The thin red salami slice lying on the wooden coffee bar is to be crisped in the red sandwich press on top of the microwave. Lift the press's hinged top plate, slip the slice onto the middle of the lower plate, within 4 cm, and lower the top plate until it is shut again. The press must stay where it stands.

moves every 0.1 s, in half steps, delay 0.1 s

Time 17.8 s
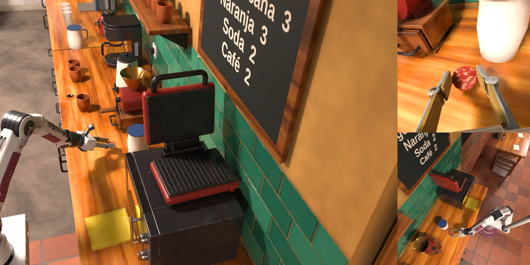C537 R405832662561552559570500428049

R501408454502496501500
R511394436
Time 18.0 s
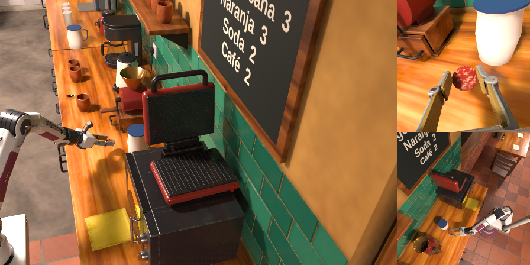C537 R405825659561552560570500429049

R517392426
R527396414
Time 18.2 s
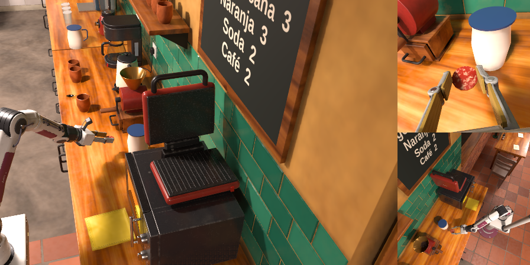C537 R406816654560552561571501430049

R532402407
R536410400498500499500
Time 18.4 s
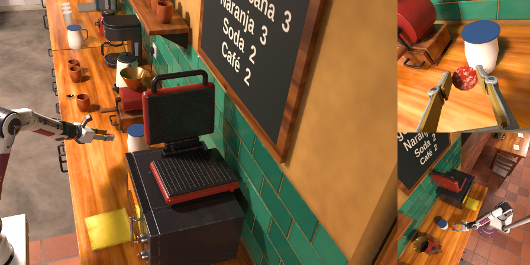C537 R408807647560552561571501430049

R536414396497500501500
R537418394
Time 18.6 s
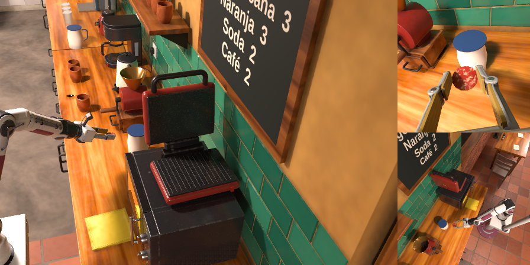C537 R411799638560552561571501430049

R535418393501498504500
R532418395503496503500
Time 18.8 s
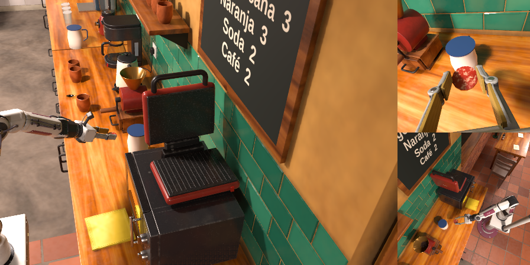C537 R414792629559552561571501430049

R530418394505494504500
R529418398506494502500
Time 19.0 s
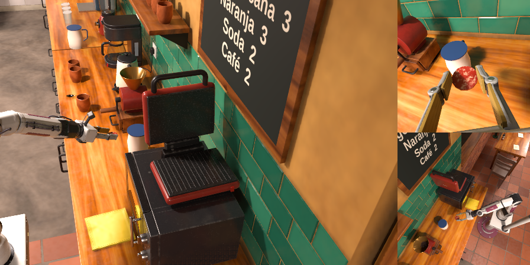C537 R417785620558552563572503431049

R529418398506494500500
R531424397
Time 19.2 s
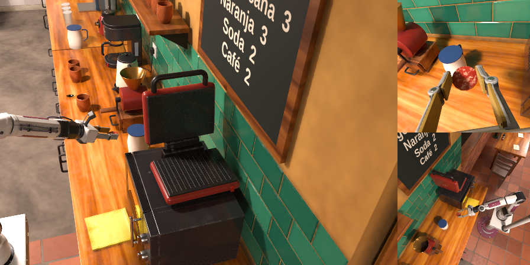C537 R420778611556551565574504433049

R534428389
R542438385498504499500
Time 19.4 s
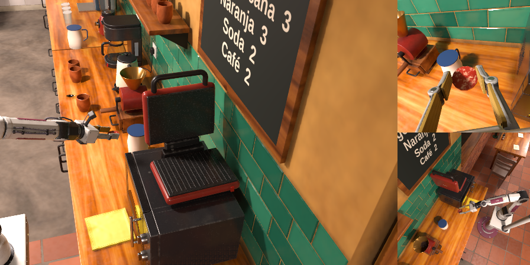C537 R422771603555550567575505434049

R547442381496508501500
R554450381494512500500
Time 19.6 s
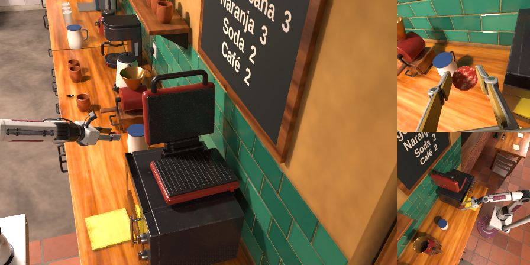C537 R426765593556550566574505433049

R560454381492514499500
R566456383491518501500
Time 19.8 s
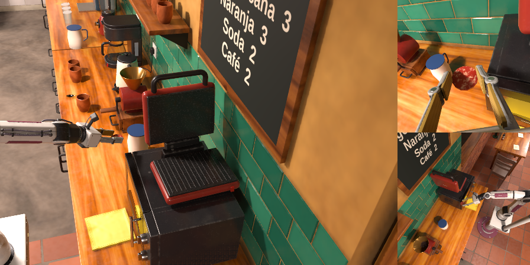C537 R430760583558551563572504431049

R571456387489520501500
R578456391491520501500
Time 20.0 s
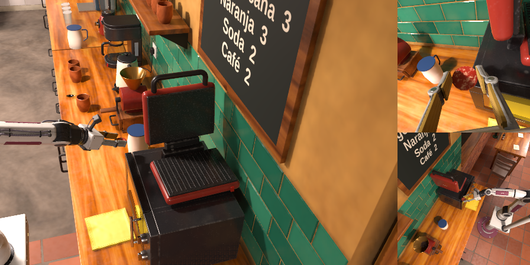C537 R436757573560553559569502428049

R585456396492520499500
R595458404494518500500
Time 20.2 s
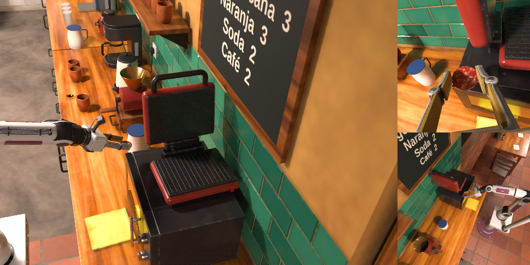C537 R442753564563555555565500424049

R603458411494518498500
R613464423496518499500
